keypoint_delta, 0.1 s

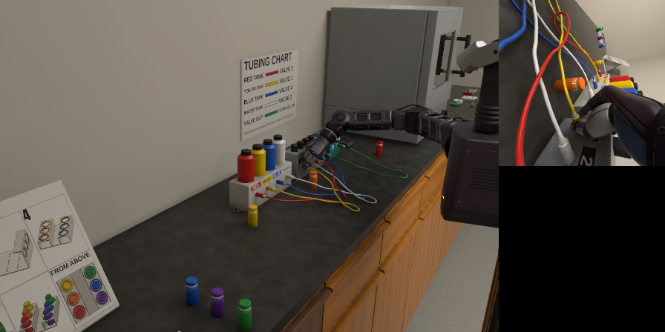R 212 596 1602, -49 85 21, -45 -4 -89, 1, tips 15 31 104, 13 50 106, 6 38 53, -8 36 47, -18 35 43. Base. Camera 653, 0 35 94, 100 -1 0

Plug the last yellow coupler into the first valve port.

R500500500497500496501501504t501500500i500499500m500499501r500500500l500500500 B500500500
